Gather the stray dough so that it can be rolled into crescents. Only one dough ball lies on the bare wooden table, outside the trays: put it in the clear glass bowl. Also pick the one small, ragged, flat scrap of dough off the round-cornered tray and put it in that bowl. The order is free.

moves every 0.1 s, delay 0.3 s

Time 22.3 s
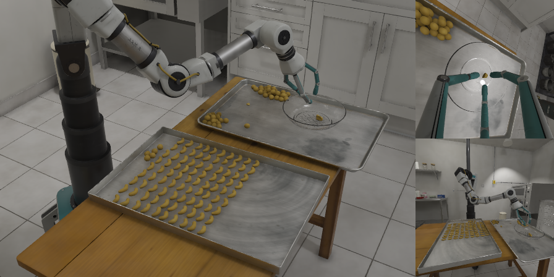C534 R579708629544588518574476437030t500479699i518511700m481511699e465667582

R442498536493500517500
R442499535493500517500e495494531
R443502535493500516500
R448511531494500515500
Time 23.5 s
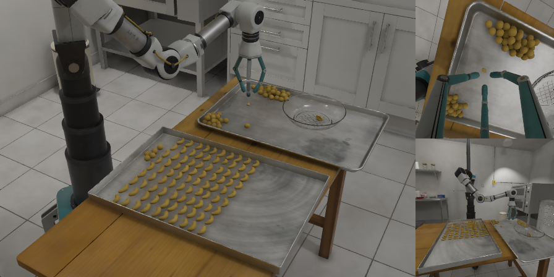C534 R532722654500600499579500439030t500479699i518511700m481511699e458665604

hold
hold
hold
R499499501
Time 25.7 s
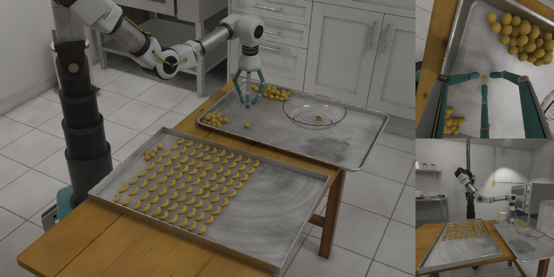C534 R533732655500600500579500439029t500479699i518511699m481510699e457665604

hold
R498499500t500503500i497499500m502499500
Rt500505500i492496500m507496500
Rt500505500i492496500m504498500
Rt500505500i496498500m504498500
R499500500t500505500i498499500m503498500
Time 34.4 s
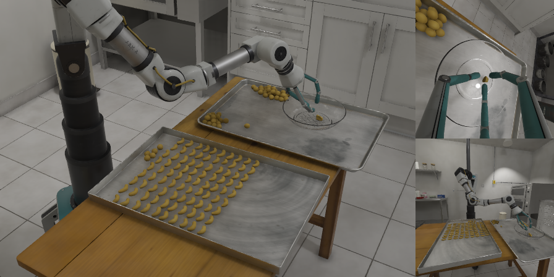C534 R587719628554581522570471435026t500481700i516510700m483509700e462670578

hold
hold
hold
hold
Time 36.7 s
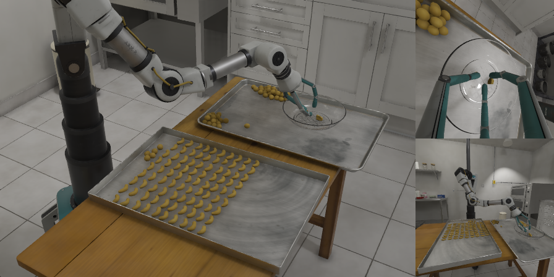C534 R585725629554581522570471435026t500481700i516510700m483509700e461670579

R506502494
R505500495
R504500495
hold
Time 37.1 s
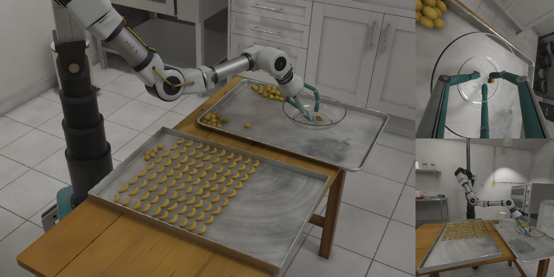C534 R587728627554581522570471435026t500481700i516510700m483509700e462670579

R501497498
R500490499
R500482500
R499478500
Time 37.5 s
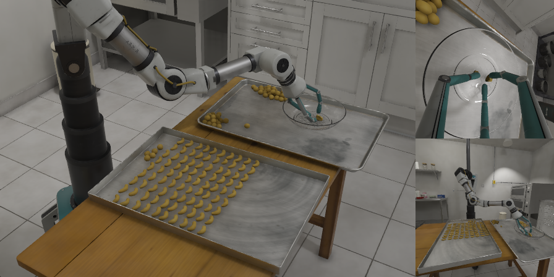C534 R589728626554581522570471435026t500481700i516510700m483509700e463669578

R499478500
R499482500
R499487500
R499492501
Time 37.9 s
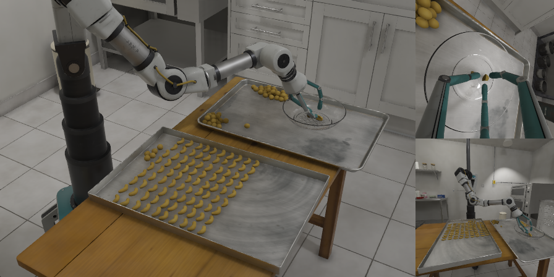C534 R589722625554581522570471435026t500481700i516510700m483509700e464669578

R499495501
hold
hold
hold
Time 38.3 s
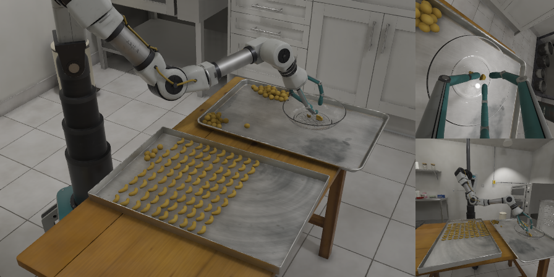C534 R589720625554581522570471435026t500481700i516510700m483509700e464668578

R496489499
R492479497
R487467495
R482459493e496504488
R477452491
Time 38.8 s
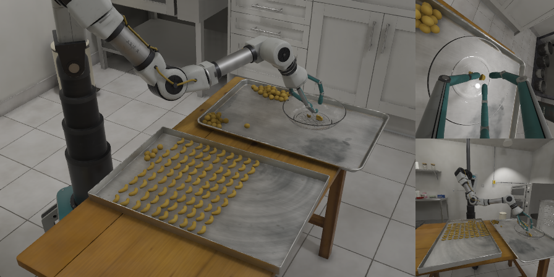C534 R588717625554581522570471435026t500481700i516510700m483509700e464669577

R472449490
R470450489
R470454489
R473460489
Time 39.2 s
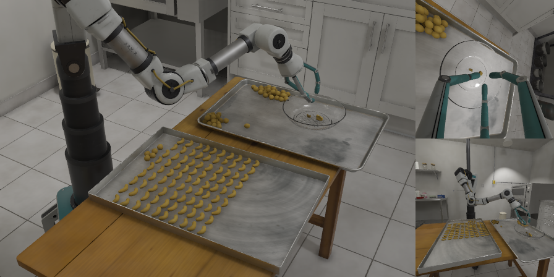C534 R582703622555581522570470435026t500481700i516510700m483509700e461671574

R476466491
R480471493
R484476495
R488482496
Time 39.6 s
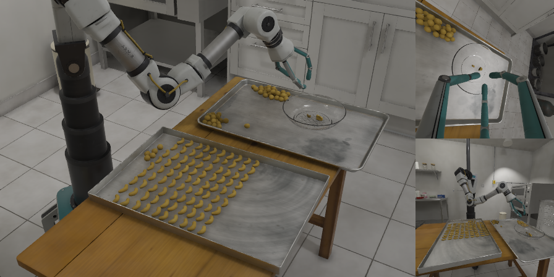C534 R573689619555581522570470435026t500481700i516510700m483509700e459673571

R491487497
hold
hold
hold
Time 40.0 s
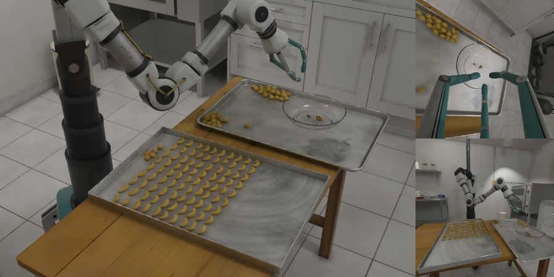C534 R569683617555581522570470435026t500481700i516510700m483509700e458673571

hold
hold
hold
hold
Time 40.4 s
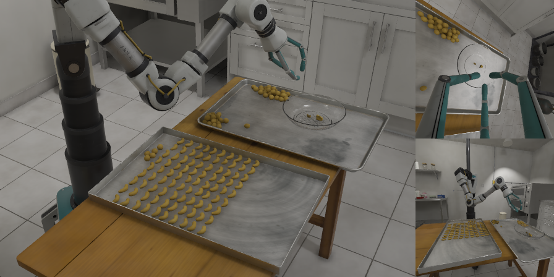C534 R568682617554581522570471435026t500481700i516510700m483509700e458673571

hold
hold
hold
hold
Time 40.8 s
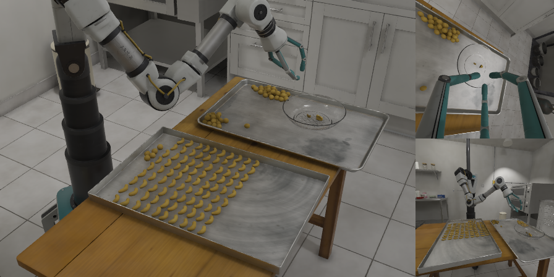C534 R568682617554581522570471435026t500481700i516510700m483509700e458673571

hold
hold
hold
hold
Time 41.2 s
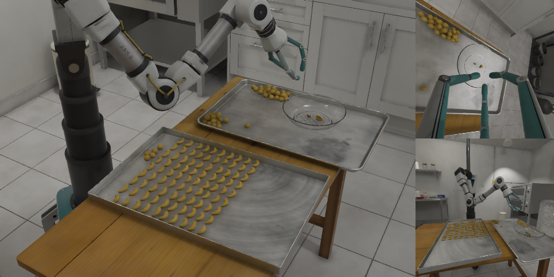C534 R568682617554581522570471435026t500481700i516510700m483509700e458673571

done
